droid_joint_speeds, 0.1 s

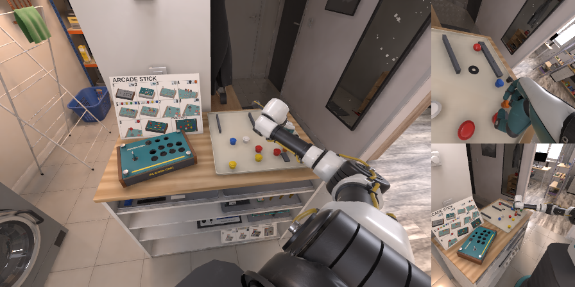R joints 2 63 92 26 -91 90, 370 -652 79, 0 0 -100, 2 -100 0, 11, tips 17 28 106, 18 66 108, 6 43 74, -10 40 66, -22 39 60. Torso joints 364. Base. Head -38 42. Camera 69 -58 611, 57 -45 -69, -61 -79 1

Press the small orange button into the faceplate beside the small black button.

[0.34, -0.30, -0.55, -0.36, -0.26, 0.15, 0.88, 0.000, 0.000, 0.000, 0.000, 0.000, 0.000, 0.000, 0.000, 0.000, 0.000, 0.000, 0.000, 0.000, 0.000, 0.000, 0.000, 0.000, 0.000, 0.00, 0.00, 0.00]
